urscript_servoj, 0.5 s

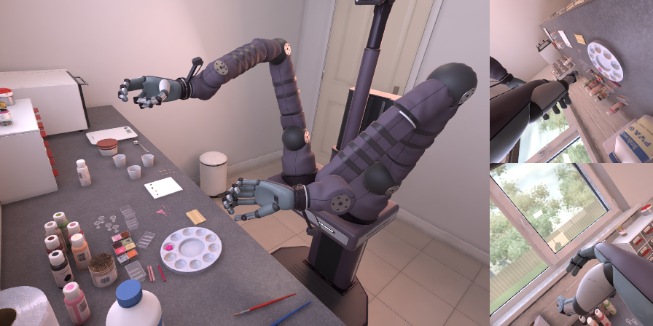R joints -16 3 -5 105 22 -17 35, 697 -186 398, 74 66 -15, 68 -71 20, 50, tips 15 12 140, 23 76 140, 6 76 140, -9 32 69, -22 32 62. L joints -17 6 -9 142 -36 -44 -90, 610 124 185, 100 0 -7, 1 99 12, 0, tips 72 -109 89, 23 -80 119, 5 -84 127, -13 -77 120, -31 -68 103. Torso joints 479. Camera 910 515 594, -56 -68 -47, -79 61 5
servoj([-0.2864, 0.0491, -0.0793, 1.8404, 0.3879, -0.3051, 0.6081]) # right
rq_move(144) # right
set_thumb([0.015, 0.012, 0.140]) # right
set_index([0.023, 0.076, 0.140]) # right
set_middle([0.006, 0.076, 0.140]) # right
set_ring([-0.009, 0.032, 0.069]) # right
set_little([-0.022, 0.032, 0.062]) # right
servoj([-0.2952, 0.1104, -0.1635, 2.4816, -0.6365, -0.7705, -1.5680]) # left
rq_move(255) # left
set_thumb([0.072, -0.109, 0.089]) # left
set_index([0.023, -0.080, 0.119]) # left
set_middle([0.005, -0.084, 0.127]) # left
set_ring([-0.013, -0.077, 0.120]) # left
set_little([-0.031, -0.068, 0.103]) # left
set_torso([0.479])

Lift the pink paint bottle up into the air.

servoj([-0.6306, 0.3309, -0.5336, 1.5289, 1.4060, -0.1029, -0.3130]) # right
rq_move(182) # right
set_thumb([0.015, 0.017, 0.139]) # right
set_index([0.023, 0.069, 0.140]) # right
set_middle([0.006, 0.068, 0.140]) # right
set_ring([-0.009, 0.033, 0.069]) # right
servoj([-0.2951, 0.1081, -0.1635, 2.4826, -0.6381, -0.7698, -1.5670]) # left
set_thumb([0.072, -0.108, 0.089]) # left
set_index([0.022, -0.079, 0.119]) # left
set_middle([0.004, -0.085, 0.127]) # left
set_ring([-0.013, -0.078, 0.120]) # left
